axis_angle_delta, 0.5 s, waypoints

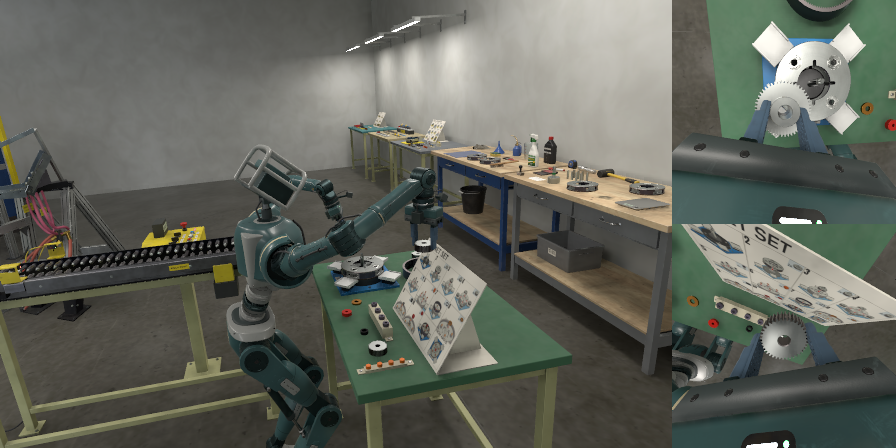R 453 -418 327, 0 0 -100, 50 -86 0, 55. L 385 187 212, 34 -13 -93, -35 -94 0, 36. Base. Camera -171 -1617 819, 26 92 -29, 95 -30 -8

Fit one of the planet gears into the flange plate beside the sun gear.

right position: -0.1 0.0 0.2; gripper: 4.5
left position: 3.0 -8.5 -2.5; rotation: -0.96 -0.28 0.00 0.8; gripper: 0.0
base: 0.0 0.0 0.0
